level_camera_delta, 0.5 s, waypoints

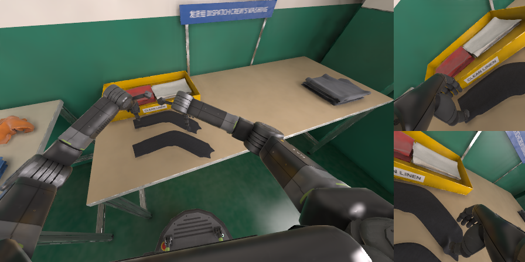R -35 507 486, 0 100 0, 26 0 97, 50, tips 15 14 125, 21 80 126, 4 79 126, -13 79 121, -28 82 109. L -306 487 501, -1 100 3, 35 4 -94, 44, tips 15 -17 125, 21 -76 125, 4 -76 126, -13 -77 122, -27 -79 109. Base. Head -8 48. Camera 559, 1 78 63, 100 -1 0

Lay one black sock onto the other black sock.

R500535499500501501500t500500500i500500500m500500500r500500500l500500500 L500557500500500500499t500500500i500500500m500501500r500500500l500500500 B500500500
